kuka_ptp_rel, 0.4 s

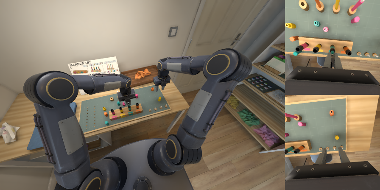R joints 11 26 8 95 -27 60 10, 476 -285 201, 0 0 -100, 1 -100 0, 40. L joints -28 47 5 91 -25 56 50, 445 -28 156, -1 0 -100, 1 -100 0, 9. Torso joints 551. Base. Camera 45 -22 758, 59 -17 -79, -28 -96 0

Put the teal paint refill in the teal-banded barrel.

L: PTP_REL {A1 0.27, A2 1.82, A3 -0.63, A4 0.42, A5 -0.52, A6 -2.21, A7 0.22}
L: GRIP(30.0)
